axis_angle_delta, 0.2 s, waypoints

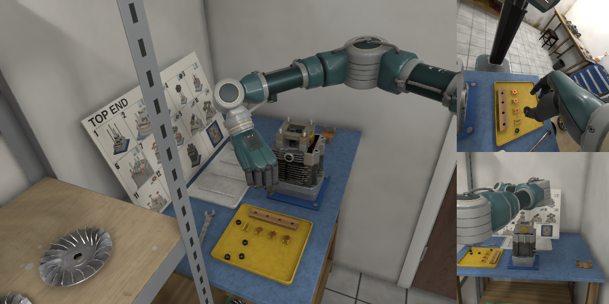R 525 -89 948, -3 1 -100, -80 60 3, 19, tips 15 22 125, 15 68 126, 6 44 74, -9 40 66, -22 39 60. Base. Camera 308 440 1443, 41 -72 -57, -90 -43 -10

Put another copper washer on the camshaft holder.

position: 0.9 3.0 -4.9; rotation: 0.00 -0.03 1.00 18.6; gripper: 1.2; thumb: 0.1 0.7 -0.1; index: 0.1 -0.6 -0.2; middle: 0.0 0.0 -0.1; ring: 0.0 0.0 -0.1; little: 0.0 0.0 0.0
